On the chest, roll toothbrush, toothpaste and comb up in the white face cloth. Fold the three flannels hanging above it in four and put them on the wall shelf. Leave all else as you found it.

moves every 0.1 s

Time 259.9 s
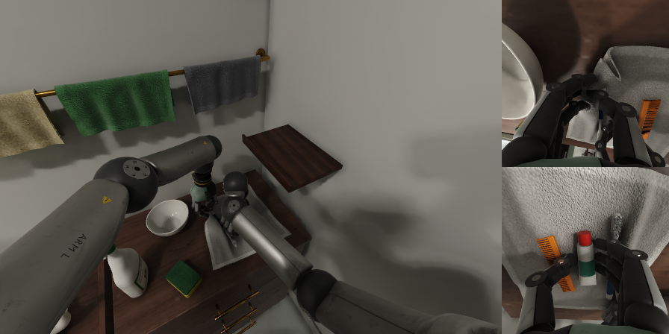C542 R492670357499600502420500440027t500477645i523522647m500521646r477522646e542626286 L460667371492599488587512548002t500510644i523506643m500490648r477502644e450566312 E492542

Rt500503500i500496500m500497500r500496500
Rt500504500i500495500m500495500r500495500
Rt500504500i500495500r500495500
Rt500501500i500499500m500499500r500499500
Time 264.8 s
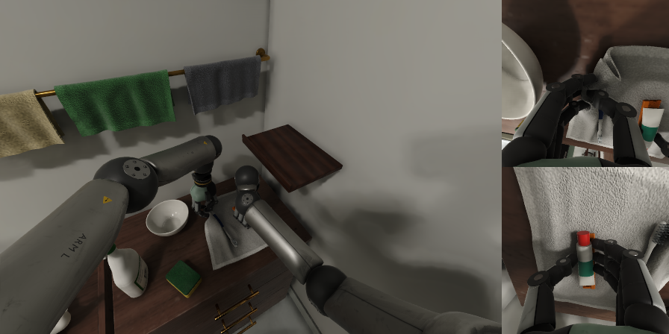C542 R503668364504600506428507431020t500480645i523518647m500518647r477518646e547626288 L460667371492599488587512548002t500510644i523506643m500490648r477502644e450566312 E492542

R500500498498500501500
R500500498498500501500
R499500498499500501500
hold
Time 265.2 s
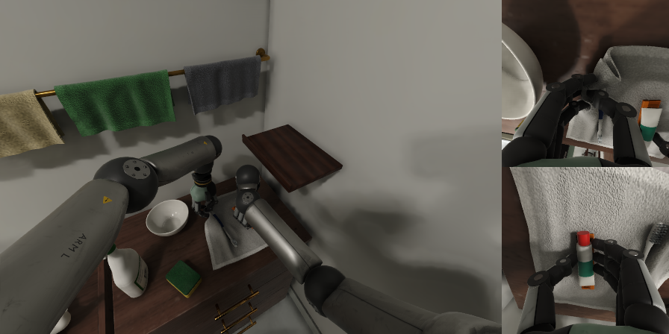C542 R502669364502600504428504430020t500480645i523518647m500518646r477518646e546626288 L460667371492599488587512548002t500510644i523506643m500490648r477502644e450566312 E492542

hold
hold
Rt500503500i500499500m500499500r500499500
Rt500499500i500499500m500499500r500499500
Ri500501500m500501500r500501500
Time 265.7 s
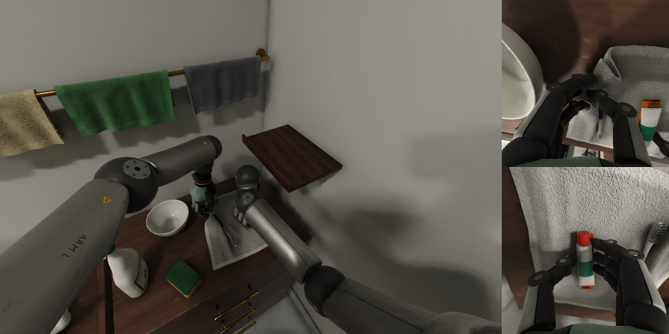C542 R502669364502600504428504430022t500479645i523518647m500518647r477518647e546626288 L460667371492599488587512548002t500510644i523506643m500490648r477502644e450566312 E492542

Ri500501500
Rt500499500i500502500m500502500r500502500
Ri500502500m500502500r500502500
Rt500495500i500505500m500505500r500505500
Rt500494500i500506500m500505500r500505500
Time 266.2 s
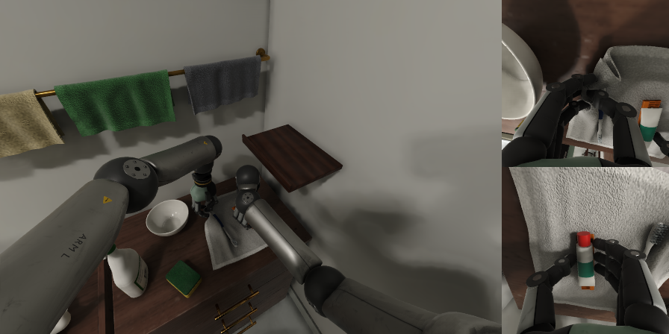C542 R502669364502600504428504430026t500477645i523521647m500521647r477521647e546626288 L460667371492599488587512548002t500510644i523506643m500490648r477502644e450566312 E492542

Rt500496500
hold
hold
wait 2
R501500500
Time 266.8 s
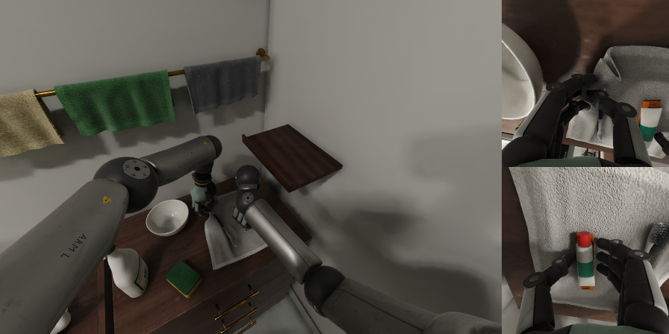C542 R502669364502600504428504430034t500473645i523525647m500525647r477525647e546626288 L460667371492599488587512548002t500510644i523506643m500490648r477502644e450566312 E492542

R501502500500500501500
R501503499
R500502498499500501500
R500502499
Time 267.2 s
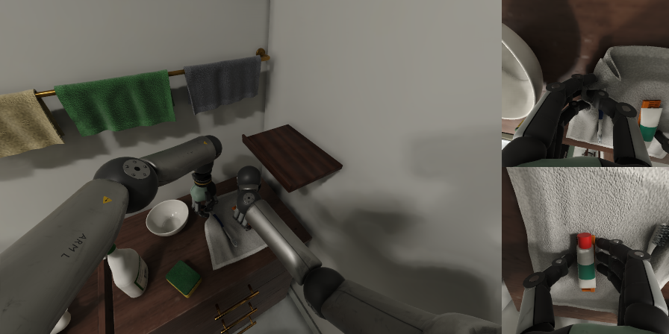C542 R503670364501600504428503430034t500473645i523525647m500525647r477525647e546627287 L460667371492599488587512548002t500510644i523506643m500490648r477502644e450566312 E492542

R500501499500501500500e496496504
hold
R501499499500500500500
hold
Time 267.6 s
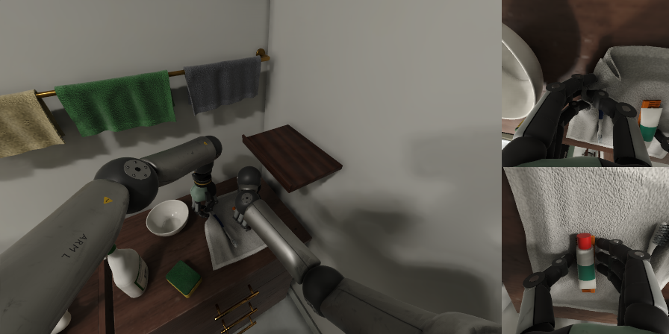C542 R503671364500600503428502431034t500473645i523525647m500525647r477525647e545626288 L460667371492599488587512548002t500510644i523506643m500490648r477502644e450566312 E492542

hold
Rt500504500i500496500m500496500r500496500
Rt500503499i500499500m500499500r500499500
Rt500504499i500498500m500498500r500498500
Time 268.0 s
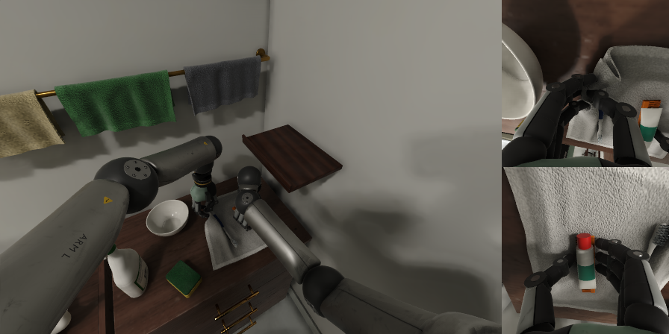C542 R503671364500600503428502431030t500476645i523524647m500523647r477523647e545626288 L460667371492599488587512548002t500510644i523506643m500490648r477502644e450566312 E492542

Rt500504499i500498500m500498500r500498500
hold
hold
R499500499t500502500i500498500m500498500r500498500
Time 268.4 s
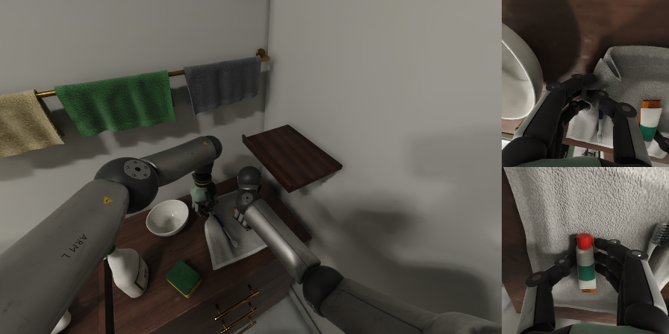C542 R503671364500600503428502431026t500478644i523522647m500522647r477522647e545626288 L460667371492599488587512548002t500510644i523506643m500490648r477502644e450566312 E492542

R498500498500501500500
R496499497500502500500t500502500
R493499496500503500500i500498500
R492499495500503500500m500499500
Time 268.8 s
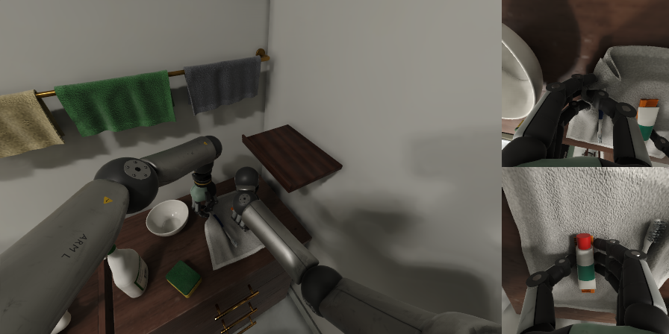C542 R500671363500600503426502433024t500478645i523520647m500521647r477521647e544626288 L460667371492599488587512548002t500510644i523506643m500490648r477502644e450566312 E492542

R492499494500503500500i500499500
R492499494500503500500
R492499494500503500500t500501500
R492500495500503500500
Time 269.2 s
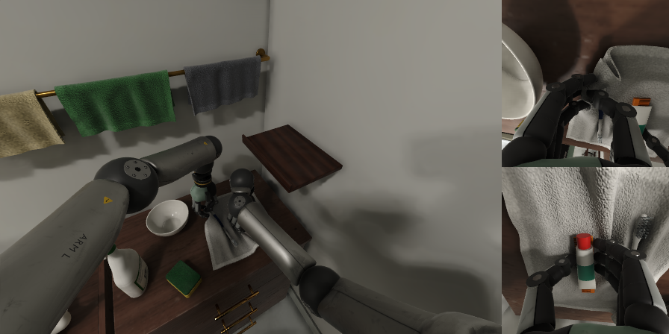C542 R497671361501600503423502436024t500478645i523520647m500520647r477521647e543626288 L460667371492599488587512548002t500510644i523506643m500490648r477502644e450566312 E492542

R492500495500503500500
R491499494500503500500
R491499494500503501500
R492499494500503501500
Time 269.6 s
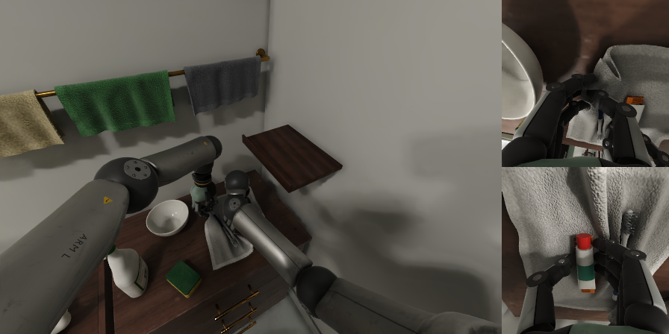C542 R493671359500600503420502440024t500478645i523520647m500520647r477520647e542625287 L460667371492599488587512548002t500510644i523506643m500490648r477502644e450566312 E492542

R492500494500504500500
R492500494500504500500
R492499495500503500500
R493499495500502500500
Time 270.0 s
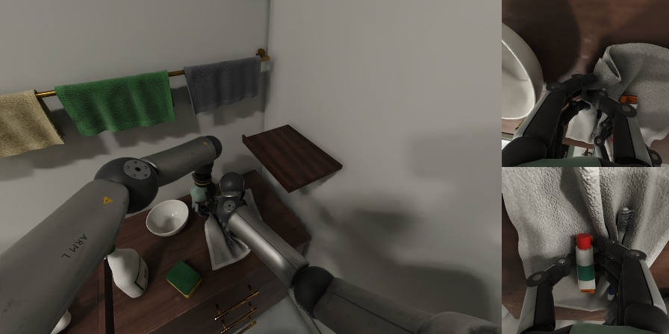C542 R489671357501600502417502445024t500478645i523520647m500520647r477520647e540625287 L460667371492599488587512548002t500510644i523506643m500490648r477502644e450566312 E492542

R495499496500502500500
R497500497
hold
hold
hold
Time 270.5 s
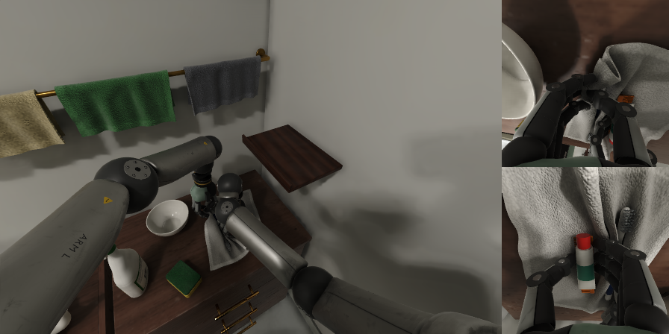C542 R488671356501600502416502446024t500478645i523520647m500520647r477520647e539625287 L460667371492599488587512548002t500510644i523506643m500490648r477502644e450566312 E492542

R501500499501500500500
R502502500
R503502501
R505501501
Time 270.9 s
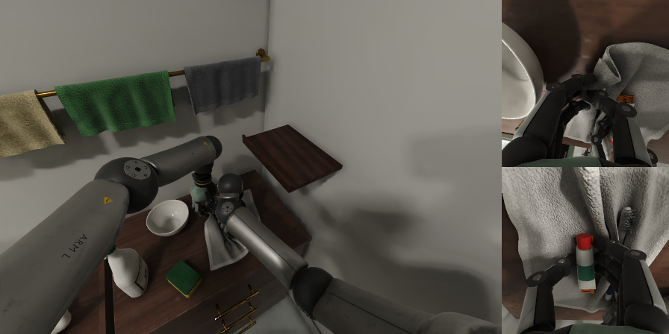C542 R489671357500600503416502446024t500478645i523520647m500520647r477520647e540625287 L460667371492599488587512548002t500510644i523506643m500490648r477502644e450566312 E492542

R508501503500500499500
R511501504
R512501505
R512501505
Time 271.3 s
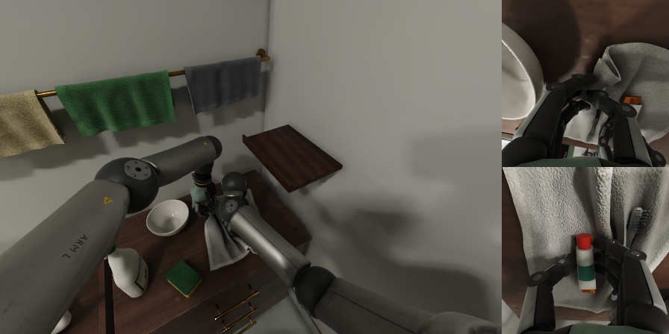C542 R492671358501600503416502446024t500478645i523520647m500520647r477521647e541625287 L460667371492599488587512548002t500510644i523506643m500490648r477502644e450566312 E492542

R513501506
R513501506
R512501505501499500500
R512501505
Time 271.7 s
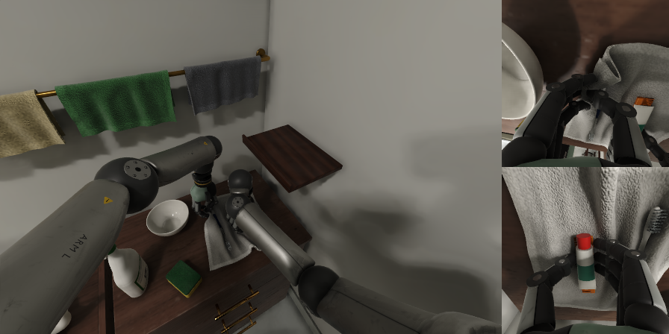C542 R497671361501600503416502445024t500478645i523520647m500520647r477521647e543626288 L460667371492599488587512548002t500510644i523506643m500490648r477502644e450566312 E492542

R512501505
R512501504500500499500
R510501503
R507501503
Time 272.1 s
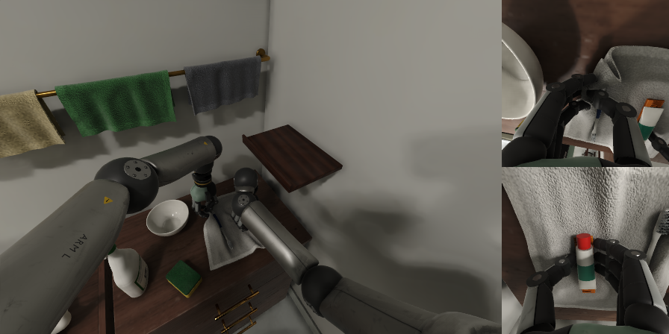C542 R501671363501600503417503445024t500478645i523520647m500520647r477521647e545626288 L460667371492599488587512548002t500510644i523506643m500490648r477502644e450566312 E492542

hold
R503501500
hold
hold
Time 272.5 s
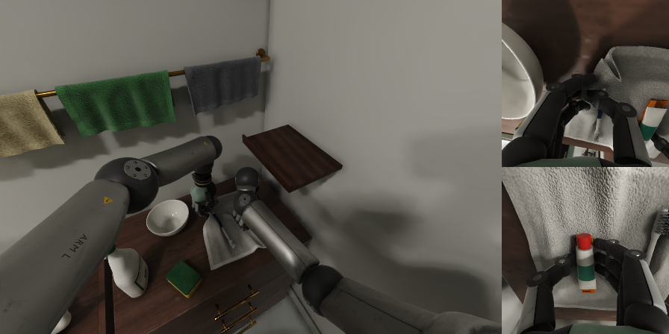C542 R501671363501600503417503445024t500478645i523520647m500520647r477521647e545626288 L460667371492599488587512548002t500510644i523506643m500490648r477502644e450566312 E492542

hold
hold
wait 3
Rt500503499m500498499r500498499
R501500499i500498499
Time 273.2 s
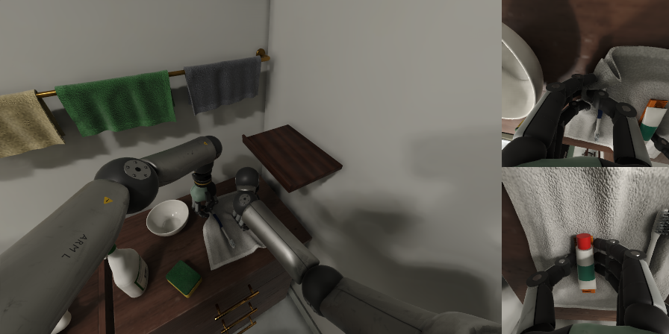C542 R501671363501600503417503445024t500478645i523520647m500520647r477521647e545626288 L460667371492599488587512548002t500510644i523506643m500490648r477502644e450566312 E492542

hold
hold
Rt500503499
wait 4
R501499499
hold
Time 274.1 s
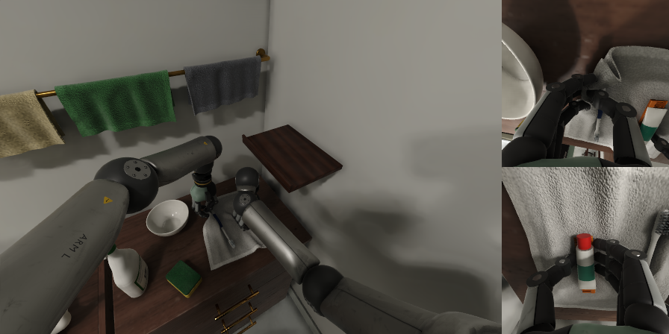C542 R502671363501600503417503445023t500479644i523520646m500520646r477520646e545626288 L460667371492599488587512548002t500510644i523506643m500490648r477502644e450566312 E492542

hold
hold
R500498499
R500496499
R499494499501500499500
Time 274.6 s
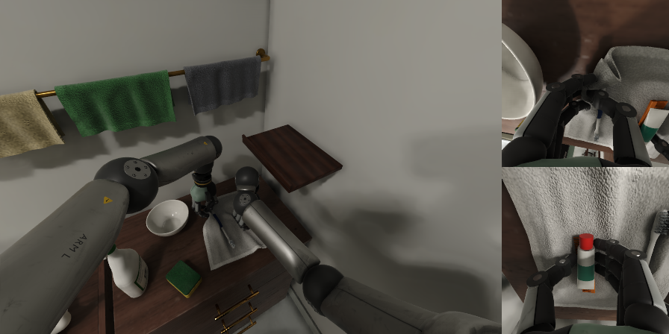C542 R502670363502600503417503445022t500480644i523520646m500520646r477520646e546626288 L460667371492599488587512548002t500510644i523506643m500490648r477502644e450566312 E492542

R499494499i500499500
Rm500499500
R500498499
hold
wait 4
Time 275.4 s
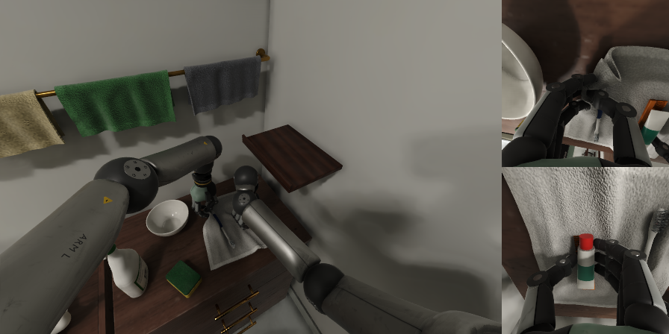C542 R501669363502600504417504445022t500480644i523519646m500519646r477520646e546625289 L460667371492599488587512548002t500510644i523506643m500490648r477502644e450566312 E492542

R501500499
R501502499
R502503499499500501500
R501502499
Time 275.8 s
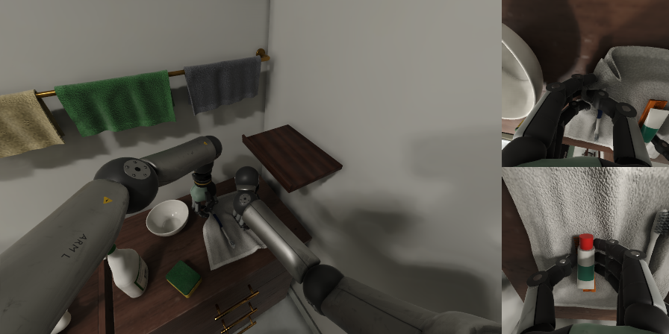C542 R502670363501600503417503445022t500480644i523519646m500519646r477520646e546626288 L460667371492599488587512548002t500510644i523506643m500490648r477502644e450566312 E492542

R499501499
R497500498
R495499496
R493499495
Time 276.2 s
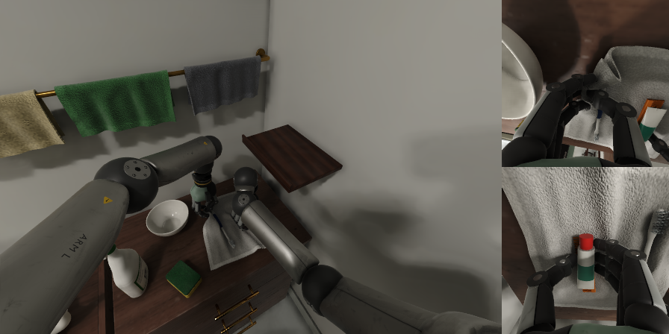C542 R501670363501600503417503445022t500480644i523519646m500519646r477520646e545626288 L460667371492599488587512548002t500510644i523506643m500490648r477502644e450566312 E492542

R492499494500501501500
R492499494
R493499495e494497503
R494500495
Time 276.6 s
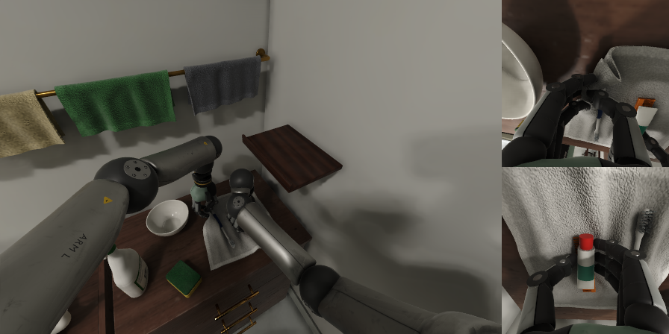C542 R497670361501600503416502445022t500480644i523519646m500520646r477520646e544626288 L460667371492599488587512548002t500510644i523506643m500490648r477502644e450566312 E492542

R494499496
R496499497
hold
hold
hold
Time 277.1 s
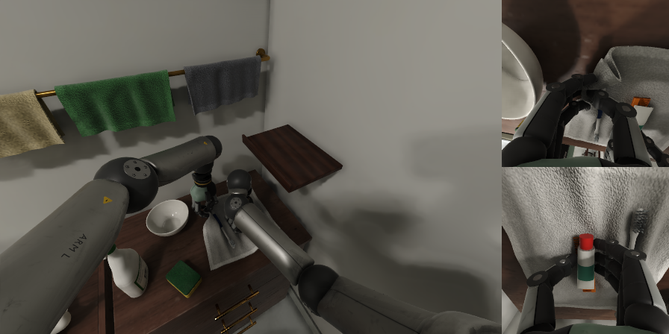C542 R495670360501600503416502445022t500480644i523519646m500520646r477520646e543625288 L460667371492599488587512548002t500510644i523506643m500490648r477502644e450566312 E492542

R498499498500501500500
R497499497
R495499496500501500500
R493500495
